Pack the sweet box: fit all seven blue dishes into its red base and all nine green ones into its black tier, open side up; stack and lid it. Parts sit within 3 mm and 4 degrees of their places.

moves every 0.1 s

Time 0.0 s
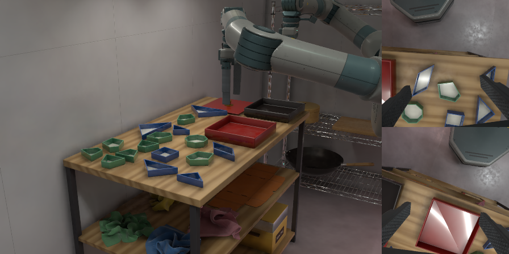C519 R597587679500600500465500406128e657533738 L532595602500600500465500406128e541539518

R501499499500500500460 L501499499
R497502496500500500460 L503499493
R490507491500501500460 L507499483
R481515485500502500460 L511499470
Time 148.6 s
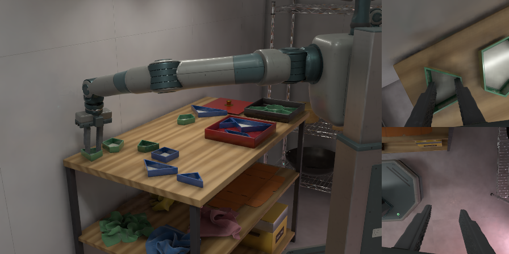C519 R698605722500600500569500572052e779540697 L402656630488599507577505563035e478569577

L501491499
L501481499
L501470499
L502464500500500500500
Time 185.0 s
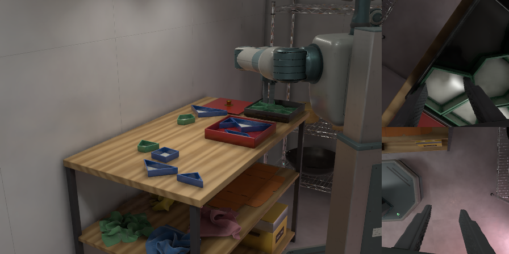C519 R698605723500600500569500572052e779539696 L598654784500600498521499402067e558579710

hold
L499501498500500500490
L499501498500500500490
L499500498500500500490
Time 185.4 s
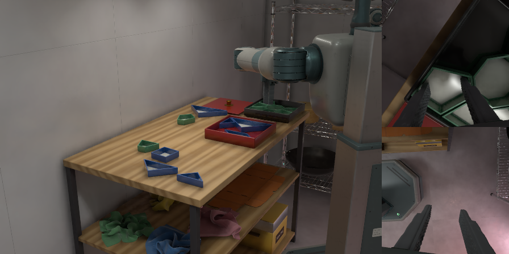C519 R698605722500600500569500572052e779539696 L598655784500600499520499402057e557579710

L499496498
L499492498
L499482499
L498471497
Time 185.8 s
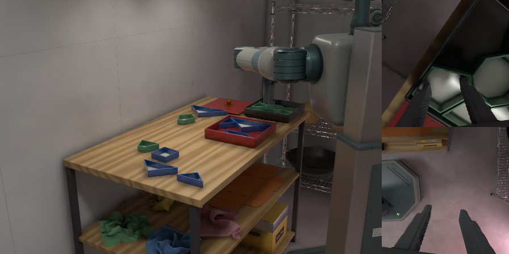C519 R698605723500600500569500572052e779539696 L598653784500600499520499402053e557578710

L491461491
L481457481500501500500
L464466465500503500500
L450478450500505500468
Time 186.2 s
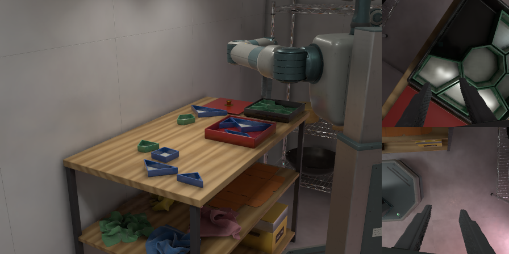C519 R698605723500600500569500572052e779539696 L594641781499600500520500402053e547571708

L438490439499508500500
L434496435499510499500
L433500433499511499500
L433501433499511499500
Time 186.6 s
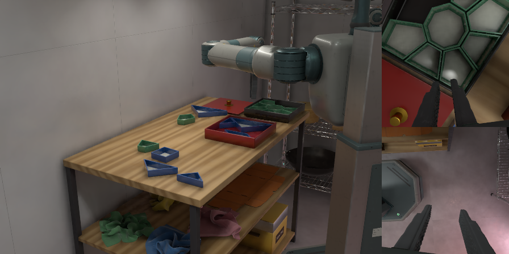C519 R698605722500600500569500572052e779539696 L572638760499600500509500400021e519571693

L432502432499511500500
L432502432499511500500
L432502432498511500500
L432502433498511500500
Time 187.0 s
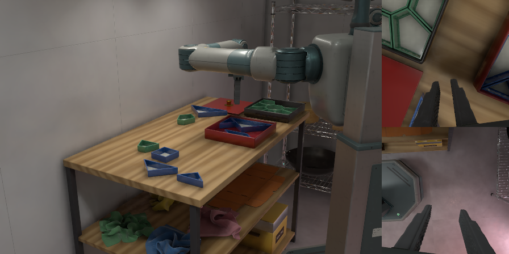C519 R698605722500600500569500572052e779539696 L549638738499600501497501400021e496572672

L432502433498512500500
L432502433499512500500
L433501433499512500500e464496416
L433501433499511500500e471495416
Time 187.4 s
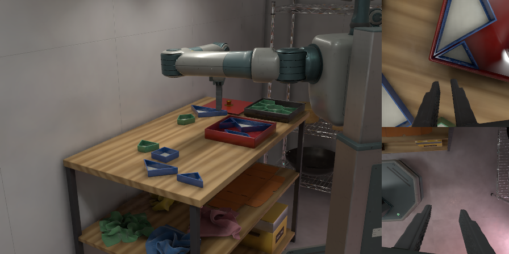C519 R698605722500600500569500572052e779539696 L527639717500600500483500401021e481571645

L433501433499511500500e477494414
L433501434499511500500
L434501434500511500500
L434501434500511500500
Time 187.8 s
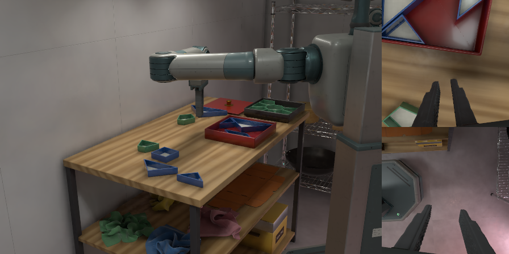C519 R698605722500600500569500572052e779539696 L504640696500600500471500404021e474570616

L434501434499511500500
L434501434499511500500
L434501435499511500500
L435501436500511501500
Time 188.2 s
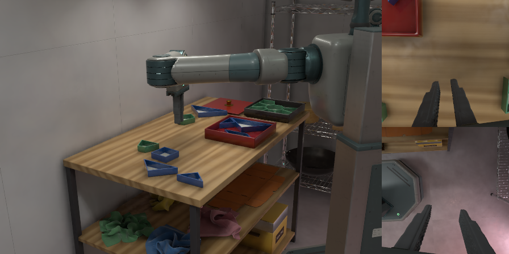C519 R698605722500600500569500572052e779539697 L482641674501600500459500409021e475568590

L439501439500510501500
L445500444500508501500e512496454
L452500451e510499466
L459500459500503501500
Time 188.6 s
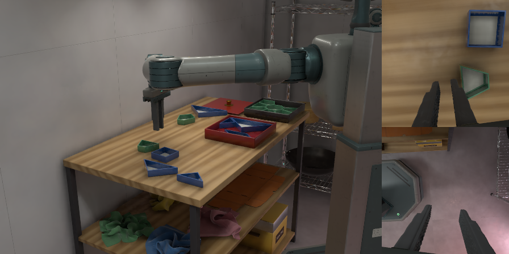C519 R698605722500600500569500572052e779540697 L462641656501600500450501413021e479566573

L467500467
L474500473
L484499482
hold
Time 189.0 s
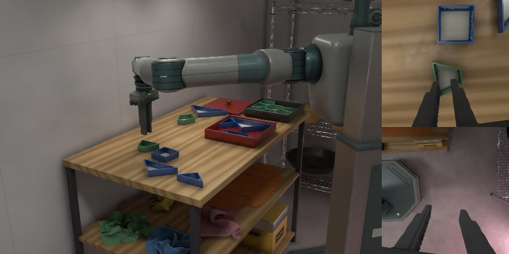C519 R698605722500600500569500572052e779539697 L452641646500600501449501414021e481565567

hold
hold
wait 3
L502499500
L502499501
